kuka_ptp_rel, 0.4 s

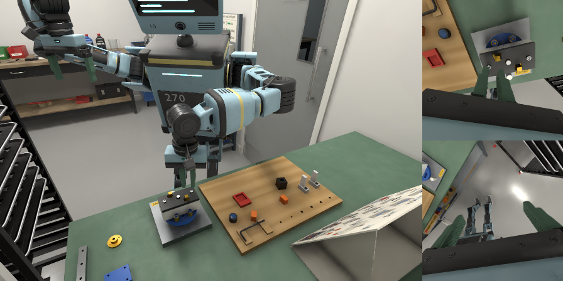R joints 138 47 -84 98 118 -115 58, 410 -256 410, 0 0 -100, 0 -100 0, 110. L joints 112 26 -96 83 -85 87 -114, 539 133 148, 1 0 -100, 17 -99 0, 16. Torso joints 480. Base. Camera 1008 296 603, -83 -16 -53, -19 98 0

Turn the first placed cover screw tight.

R: PTP_REL {A1 0.05, A2 -0.08, A3 0.01, A4 0.07, A5 0.07, A6 0.01, A7 0.16}
L: PTP_REL {A1 -0.91, A2 1.87, A3 -0.53, A4 2.47, A5 -1.02, A6 -1.55, A7 27.48}
